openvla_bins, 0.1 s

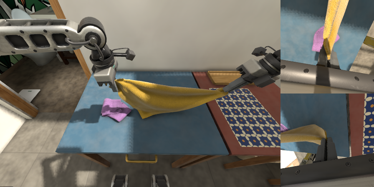R 354 -17 427, -37 52 77, 93 22 30, 4. L -101 -22 431, 9 61 79, -1 79 -61, 3. Base. Head 0 50. Camera 623, 0 -64 -77

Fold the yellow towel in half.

127 125 144 131 129 129 1 128 125 144 131 128 128 0 128 128 128 128 128
